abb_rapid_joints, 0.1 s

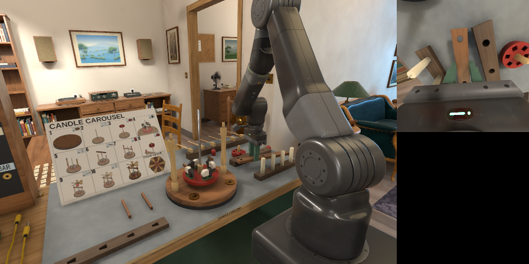R joints 17 44 97 0 39 -92, 473 -197 923, 0 0 -100, 96 -26 0, 29. Torso joints 531. Base. Camera -129 443 1319, 82 -49 -31, -53 -85 -4
MoveAbsJ [17.1,43.6,97.0,-0.3,39.0,-91.6], vmax, fine, tool0;
g_MoveTo 28.9;
Set_torso [531.5];
Set_base [0.0,0.0,0.0];

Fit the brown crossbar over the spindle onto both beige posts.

MoveAbsJ [13.6,38.8,96.2,-0.2,44.8,-89.2], vmax, fine, tool0;
g_MoveTo 0.4;
Set_base [0.1,0.0,0.0];
